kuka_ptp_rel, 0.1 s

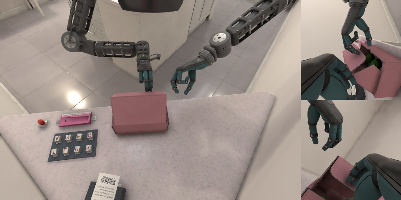R joints 36 30 -88 120 -51 -82 88, 456 7 138, 77 8 -63, 63 8 78, 36, tips 15 21 124, 24 72 125, 6 73 125, -10 40 66. L joints 115 63 -139 126 165 6 -133, 506 144 194, 72 -15 -67, 7 99 -14, 22, tips 15 -28 125, 24 -65 126, 6 -65 125, -10 -41 66. Torso joints 387. Base. Camera 870 33 666, -55 -2 -83, -4 100 0

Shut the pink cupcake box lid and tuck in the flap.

R: GRIP(36.1)
L: PTP_REL {A1 3.80, A2 -7.09, A3 -2.37, A4 -3.75, A5 0.27, A6 -2.02, A7 10.77}
L: GRIP(22.5)
